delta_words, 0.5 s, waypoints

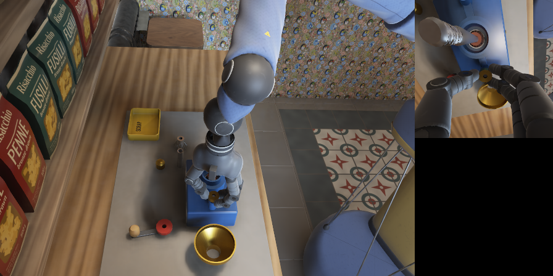R 62 710 490, 0 100 -1, 97 0 -26, 15, tips 0 -20 176, 15 19 177, -15 18 177. Camera 843, 5 72 69, 100 -7 0

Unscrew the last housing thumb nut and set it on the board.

R right 1 up 2 near 3 ccw 56 tipleft 1 close 15t500520492i500485495m500485495
